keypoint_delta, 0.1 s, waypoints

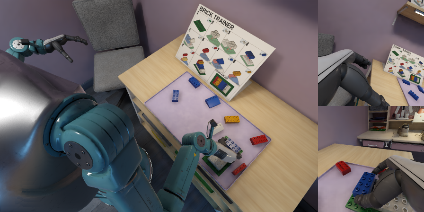R 271 709 167, 51 74 43, 64 0 -77, 38, tips 22 11 124, 16 83 125, 6 45 63. L -411 528 585, 85 41 -33, -39 8 -92, 96, tips 15 12 123, 21 -106 124, 4 -106 125. Base. Camera 748, -5 88 47, 100 5 0

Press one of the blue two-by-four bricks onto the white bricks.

R504496502510500489490500511t496531494i502467493m500499500 L502500501500500500500500500 B500500500
